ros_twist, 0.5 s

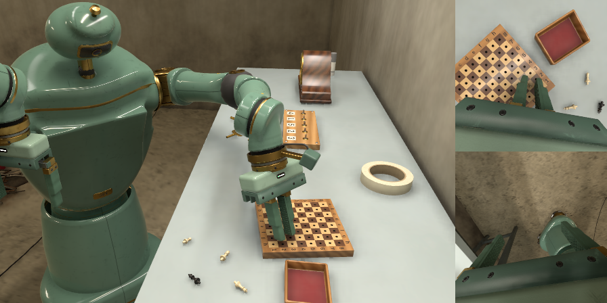R 486 -226 883, 0 0 -100, -77 -64 0, 110. L 806 122 835, 36 0 -93, -1 -100 0, 15. Camera 1190 -291 1283, -71 53 -46, 60 80 -1

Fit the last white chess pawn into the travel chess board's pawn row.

right_twist: {linear: {x: 0.000, y: 0.000, z: 0.000}, angular: {x: 0.00, y: 0.00, z: 0.00}}
right_gripper: {position: 0.110}
left_twist: {linear: {x: -0.014, y: -0.009, z: 0.052}, angular: {x: 0.00, y: 0.04, z: -0.33}}
left_gripper: {position: 0.014}
